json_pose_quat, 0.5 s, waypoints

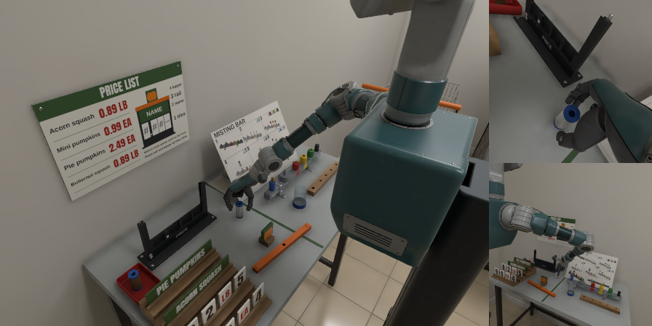R 518 -151 44, -10 16 -98, 87 49 -1, 50, tips 15 14 124, 24 79 126, 6 80 125, -10 40 66, -21 39 60. Base. Camera -9 523 833, 49 -66 -57, -80 -60 0
{"arm": {"position": [0.518, -0.151, 0.044], "rotation": [0.085, -0.503, -0.859, -0.043], "gripper": 0.050, "thumb": [0.015, 0.014, 0.124], "index": [0.024, 0.079, 0.126], "middle": [0.006, 0.080, 0.125], "ring": [-0.010, 0.040, 0.066], "little": [-0.021, 0.039, 0.060]}, "base": [0.000, 0.000, 0.000]}

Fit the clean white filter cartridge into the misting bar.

{"arm": {"position": [0.519, -0.150, 0.045], "gripper": 0.049, "thumb": [0.015, 0.017, 0.124], "index": [0.024, 0.077, 0.126], "middle": [0.006, 0.077, 0.125], "little": [-0.021, 0.040, 0.060]}}
